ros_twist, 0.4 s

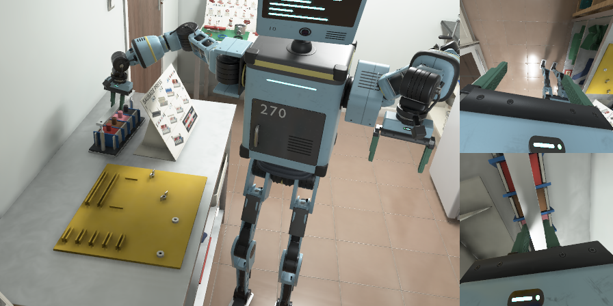R -54 -775 154, 5 -11 -99, 12 -99 11, 28. L 479 354 506, 0 0 -100, 0 -100 0, 110. Base. Camera 1564 244 1130, -81 -24 -54, -33 94 7

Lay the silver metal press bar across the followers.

right_twist: {linear: {x: -0.002, y: 0.003, z: -0.017}, angular: {x: 0.25, y: 0.03, z: 0.00}}
right_gripper: {position: 0.001}
left_twist: {linear: {x: 0.000, y: 0.000, z: 0.000}, angular: {x: 0.00, y: 0.00, z: 0.00}}
left_gripper: {position: 0.110}
cmd_vel: {linear: {x: 0.000, y: 0.000}, angular: {z: 0.000}}
